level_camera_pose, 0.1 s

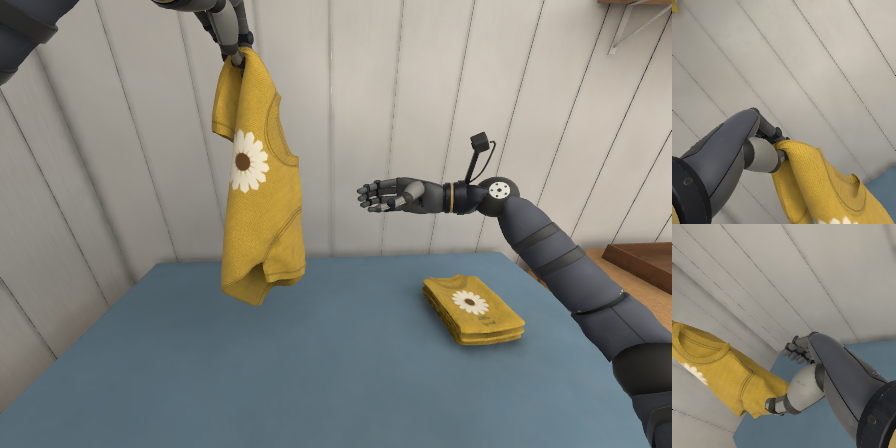R 73 169 477, -94 18 -29, -29 0 96, 73, tips 15 3 124, 21 90 125, 4 91 125, -13 91 122, -27 91 109. L -136 -54 447, 6 77 64, -8 64 -76, 0, tips 11 -44 123, 22 -48 125, 4 -53 128, -12 -47 122, -28 -88 110. Base. Head -5 25. Camera 539, 0 42 91, 100 0 0
R518542369406518471471500596073t500500500i500500500m500500500r500500500l500500500 L466487362506577564492564424000t500500500i500500500m500500500r500500500l500500500 B500500500 E500500

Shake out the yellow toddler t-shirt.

R516543369406516469469501595063t500504500i500494500m500496500r500496500l500496500 L466487362509577564489564424000t509464477i495524487m501518490l501500500
